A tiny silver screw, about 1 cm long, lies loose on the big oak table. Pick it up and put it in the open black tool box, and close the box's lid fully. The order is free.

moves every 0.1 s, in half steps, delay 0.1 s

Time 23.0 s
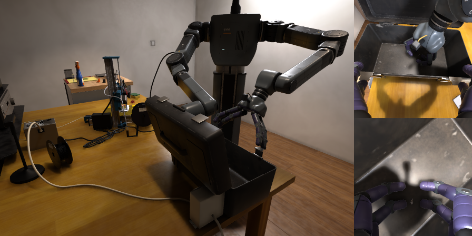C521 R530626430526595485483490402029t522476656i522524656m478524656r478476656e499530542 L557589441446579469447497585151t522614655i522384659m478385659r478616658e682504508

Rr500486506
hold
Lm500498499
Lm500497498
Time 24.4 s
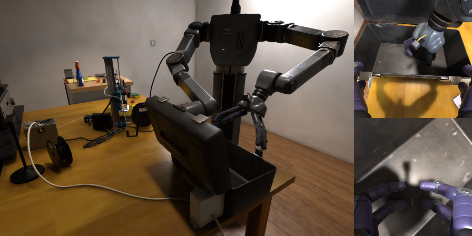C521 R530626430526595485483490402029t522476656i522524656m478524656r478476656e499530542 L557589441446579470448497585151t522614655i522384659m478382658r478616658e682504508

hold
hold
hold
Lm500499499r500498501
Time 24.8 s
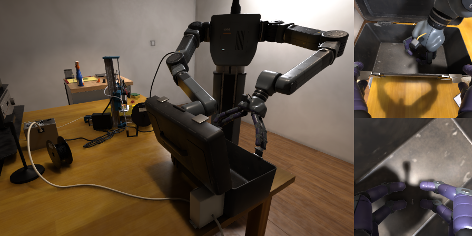C521 R530626430526595486483490402029t522476656i522524656m478524656r478476656e499530542 L558590442447579470449498586151t522614655i522384659m478385659r478616658e682504508

hold
hold
Lm500498499r500499500
hold
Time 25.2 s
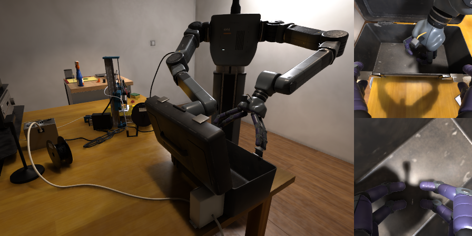C521 R530626430526595486483490402029t522476656i522524656m478524656r478476656e499530542 L558590442447579469449499586151t522614655i522384659m478383658r478615659e682504508

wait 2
Lr500501500
Rr500488508 Lr500501499
Lr500501499
Lm500501500
hold
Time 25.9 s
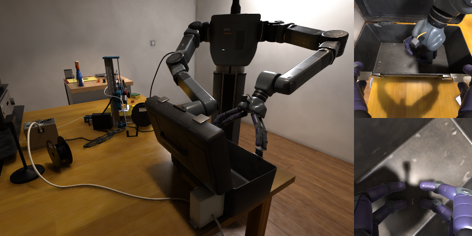C521 R530626430526595486483490402029t522476656i522524656m478524656r478476656e499530542 L558590442447579469449500586151t522614655i522384659m478383658r478615659e682504508

hold
hold
Rr500487507 Lr500501499
hold
Lm500499499
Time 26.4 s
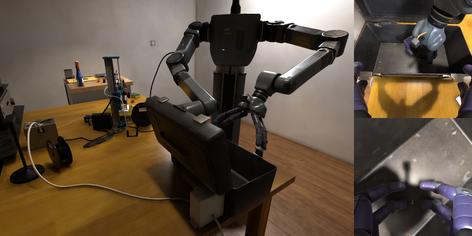C521 R530626430526595486483490402029t522476656i522524656m478524656r478476656e499530542 L558590441447579469449500586151t522614655i522384659m478385659r478616659e682504508

Lr500501499
Rr500487506
Lm500498499
Lr500501499
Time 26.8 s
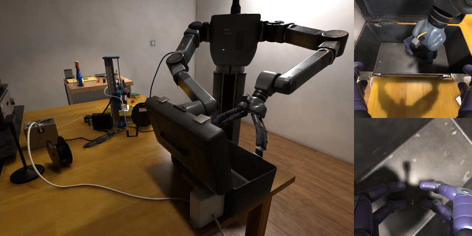C521 R530626430526595486483490402029t522476656i522524656m478524656r478476656e499530542 L558590441447579468449500586151t522614655i522384659m478384659r478616659e682504508

hold
Lr500502499
hold
hold
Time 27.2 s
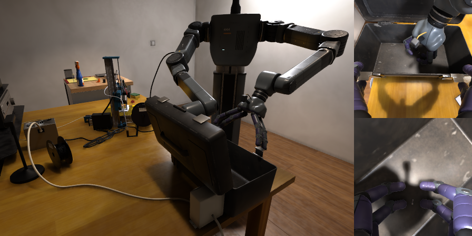C521 R530626430526595486483490402029t522476656i522524656m478524656r478476656e499530542 L558590441447579468449500586151t522614655i522384659m478383658r478618658e682504508

Lm500501500
Lr500499500
Lr500499501
Lr500498501
hold
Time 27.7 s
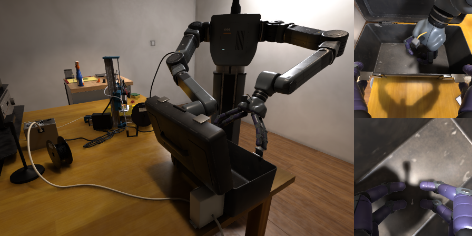C521 R530626430526595486483490402029t522476656i522524656m478524656r478476656e499530542 L558590441447579468448500586151t522614655i522384659m478385659r478618658e682504508

Rr500488506
hold
hold
Lm500499499r500498501
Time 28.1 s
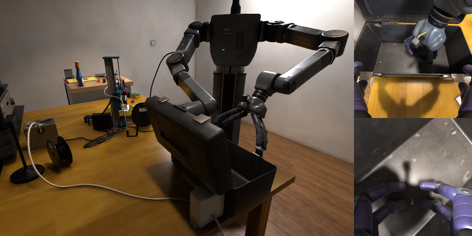C521 R530626430526595486483490402029t522476656i522524656m478524656r478476656e499530542 L558590441447579468448500586151t522614655i522384659m478385659r478616658e682504508

hold
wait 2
Lm500499499
hold
Lm500498499
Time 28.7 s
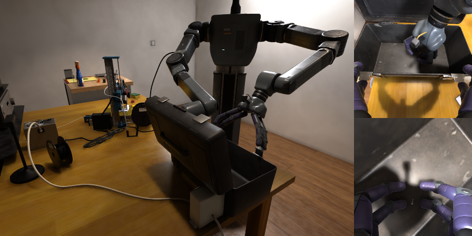C521 R530626430526595486483490402029t522476656i522524656m478524656r478476656e499530542 L558590441447579468449500586151t522614655i522384659m478384659r478616659e682504508

hold
hold
hold
Rr500488506 Lm500501500
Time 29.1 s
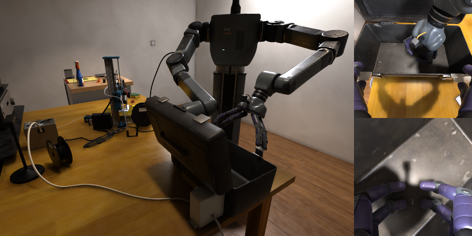C521 R530626430526595486483490402029t522476656i522524656m478524656r478476656e499530542 L558590442447579469449500586151t522614655i522384659m478382658r478615659e682504508

hold
Lm500501501r500501500
Lr500501500
hold
Lm500501501r500498501
hold
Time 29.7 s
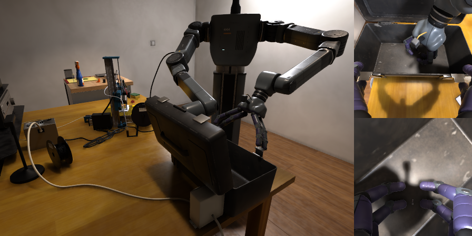C521 R530626430526595486483490402029t522476656i522524656m478524656r478476656e499530542 L558590441447579468448500586151t522614655i522384659m478383658r478617658e682504508

Rr500489506 Lm500502500
hold
hold
hold
